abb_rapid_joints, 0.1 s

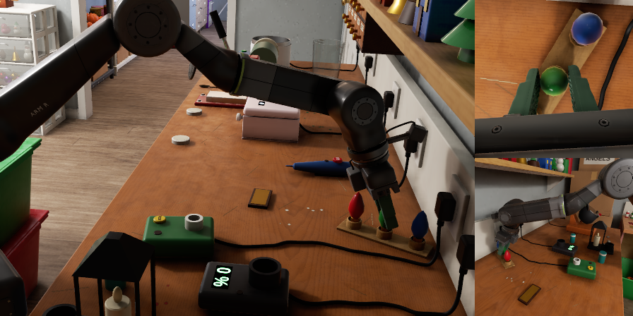R joints 27 64 39 -4 55 11, 729 -428 46, 30 -22 -93, -59 -81 0, 30. Torso joints 451. Camera -56 -940 512, 59 71 -38, 78 -63 4
MoveAbsJ [26.9,64.3,39.3,-4.4,54.6,11.0], vmax, fine, tool0;
g_MoveTo 30.1;
Set_torso [450.9];

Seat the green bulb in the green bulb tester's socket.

MoveAbsJ [26.9,64.3,39.1,-4.4,54.8,11.0], vmax, fine, tool0;
g_MoveTo 0.1;
